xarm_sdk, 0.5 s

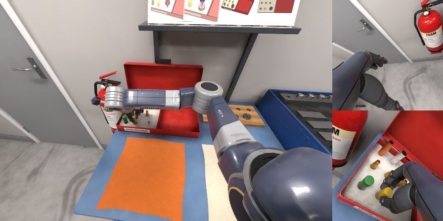R 572 -61 909, 0 0 -100, 86 -51 0, 12, tips 14 31 124, 24 57 126, 6 58 125, -10 43 56, -22 42 51. L 495 321 1177, 0 0 -100, -100 0 0, 96, tips 15 12 123, 21 -106 124, 4 -106 125, -13 -107 122, -28 -104 102. Base. Head -24 42. Camera 111 -33 1355, 68 -30 -67, -41 -91 0
right.set_servo_cartesian([572.1, -60.5, 909.1, -180.0, 0.2, 59.5])
right.set_gripper_position(105)
right.move_thumb(14.2, 30.6, 124.4)
right.move_index(23.8, 57.0, 125.8)
right.move_middle(6.2, 58.0, 125.5)
right.move_ring(-10.2, 43.1, 56.1)
right.move_little(-21.9, 42.0, 51.2)
left.set_servo_cartesian([494.5, 321.1, 1177.1, 179.8, -0.1, -90.0])
left.set_gripper_position(850)
left.move_thumb(15.0, 12.0, 123.1)
left.move_index(21.1, -105.7, 124.2)
left.move_middle(4.0, -106.2, 125.3)
left.move_ring(-12.5, -106.9, 121.5)
left.move_little(-28.1, -104.4, 102.2)
base.move(0.0, 0.0, 0.0)
head.move(-23.9, 42.1)

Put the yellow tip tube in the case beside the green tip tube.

right.set_servo_cartesian([571.7, -62.2, 907.2, -180.0, 0.1, 59.5])
right.set_gripper_position(0)
right.move_thumb(17.2, 44.6, 120.4)
right.move_index(21.7, 45.5, 121.3)
right.move_middle(6.0, 53.5, 123.5)
right.move_ring(-10.6, 42.6, 55.8)
right.move_little(-21.2, 41.2, 51.8)
left.set_servo_cartesian([494.3, 321.1, 1177.2, 179.8, 0.0, -90.0])
base.move(0.2, 0.0, 0.0)
